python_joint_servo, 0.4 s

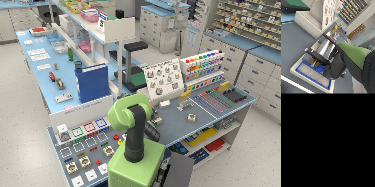R joints 33 50 34 -82 86, 354 -721 119, -9 0 -100, -52 -85 5, 13, tips 17 27 106, 17 65 108, 6 46 63, -11 43 56. Torso joints 845. Base. Camera -124 420 1209, 30 -76 -58, -92 -40 5
arm.servo_j([0.575, 0.874, 0.594, -1.426, 1.507])
arm.gripper.move(0.013)
arm.move_thumb(0.017, 0.027, 0.106)
arm.move_index(0.017, 0.065, 0.108)
arm.move_middle(0.006, 0.046, 0.063)
arm.move_ring(-0.011, 0.043, 0.056)
torso.move(0.845)
base.move(0.000, 0.000, 0.000)

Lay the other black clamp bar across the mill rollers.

arm.servo_j([0.574, 0.890, 0.645, -1.491, 1.495])
arm.gripper.move(0.015)
arm.move_thumb(0.017, 0.025, 0.107)
arm.move_index(0.018, 0.065, 0.108)
arm.move_middle(0.006, 0.045, 0.064)
arm.move_ring(-0.011, 0.042, 0.057)
